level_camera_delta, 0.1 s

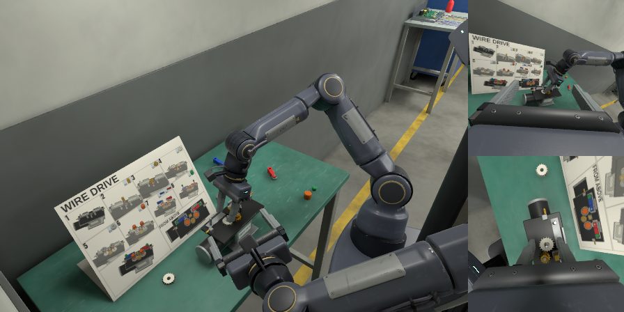R -41 721 707, -22 96 -19, -66 0 75, 44. L -1 520 463, -33 21 92, 89 -26 38, 110. Base. Camera 1664, -1 59 81, 100 2 0

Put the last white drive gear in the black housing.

R474485478499506501510 L500500500 B500500500
